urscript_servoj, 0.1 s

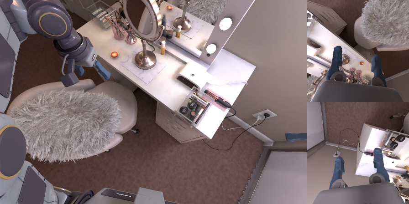R joints 154 -9 -67 99 -69 -60 2, 310 -392 1071, 0 0 -100, 0 100 0, 72. L joints 155 -11 -32 80 -72 -67 45, 403 233 1087, 0 0 -100, 0 100 0, 72. Torso joints 475. Base. Camera 215 10 1412, 36 6 -93, 17 -98 0
servoj([2.6799, -0.1559, -1.1637, 1.7209, -1.1987, -1.0521, 0.0350]) # right
rq_move(0) # right
servoj([2.6991, -0.1876, -0.5534, 1.3991, -1.2573, -1.1704, 0.7793]) # left
rq_move(0) # left
set_torso([0.475])
set_base([0.000, 0.000, 0.0000])

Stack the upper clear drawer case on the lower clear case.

servoj([2.6807, -0.1554, -1.1644, 1.7216, -1.1989, -1.0501, 0.0337]) # right
servoj([2.6980, -0.1867, -0.5507, 1.3959, -1.2567, -1.1741, 0.7819]) # left
set_base([-0.022, -0.047, 0.1203])
